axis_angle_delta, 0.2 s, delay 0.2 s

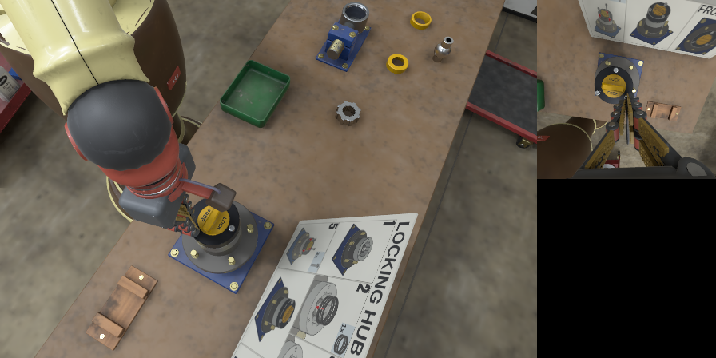R 454 -375 185, 0 -1 -100, 8 -100 1, 4. Camera 629 -487 726, -13 38 -91, 94 35 1

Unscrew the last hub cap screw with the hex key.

position: 0.2 -0.4 -0.1; rotation: 0.00 0.02 1.00 53.6; gripper: 0.0
